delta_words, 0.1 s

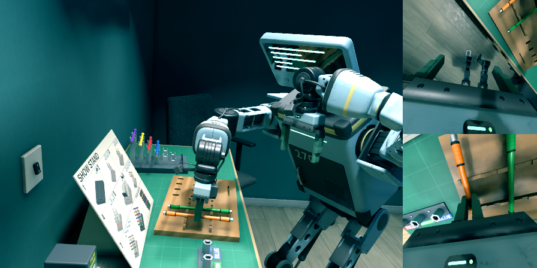R 24 539 1002, -10 100 1, 9 0 100, 9. L 302 311 992, 0 100 0, -53 0 85, 110. Base. Camera 601, 2 27 96, 100 -6 0

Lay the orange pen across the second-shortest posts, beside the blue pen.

R left 10 up 27 away 34 cw 6 close 9 L right 0 B500500500
